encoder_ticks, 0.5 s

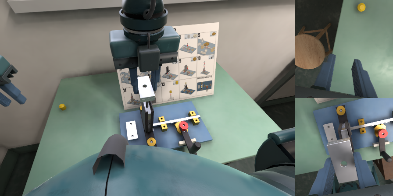R joints 124 28 -95 118 -58 85 88, 314 -55 1046, 0 0 -100, 0 -100 0, 32. L joints 130 63 -123 114 -73 87 45, 400 300 983, 0 0 -100, 0 -100 0, 29. Torso joints 333. Base. Head -12 50. Camera 105 -16 1257, 63 -13 -77, -21 -98 0
3461,2361,963,3393,1384,3020,3049,32,3529,2769,653,3343,1218,3041,2558,29,333,0,0,2048,1911,2616

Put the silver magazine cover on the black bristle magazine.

3453,2374,954,3391,1373,3023,3036,0,3529,2769,653,3343,1218,3041,2558,29,333,0,0,2048,1911,2616
